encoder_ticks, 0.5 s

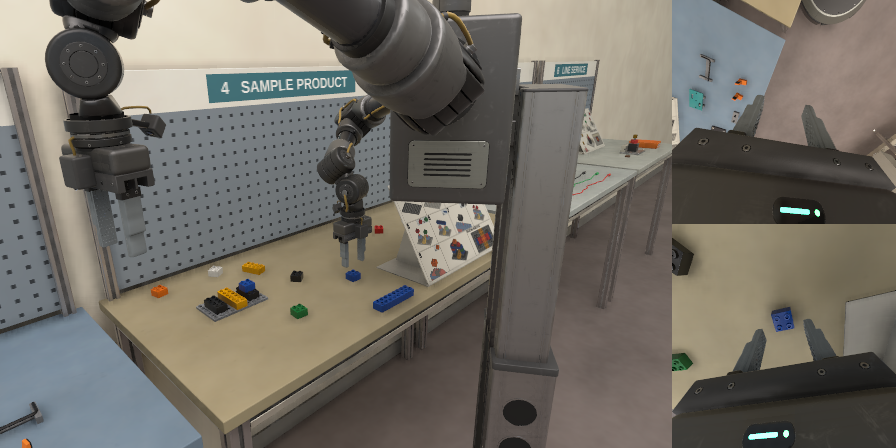R joints 66 47 -115 128 -63 -39 19, 287 -294 61, 0 0 -100, -55 -83 0, 54. L joints 137 55 -136 117 -74 19 -146, 440 419 380, 0 0 -100, -93 36 0, 54. Torso joints 931. Base. Camera 53 870 575, 22 -92 -32, -97 -23 -3
2798,2582,739,3501,1326,1608,2260,54,3603,2674,502,3383,1209,2269,382,54,931,0,0,2048

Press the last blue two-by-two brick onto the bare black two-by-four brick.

2743,2576,746,3433,1386,1593,2179,54,3603,2674,502,3382,1209,2269,381,54,931,0,0,2048
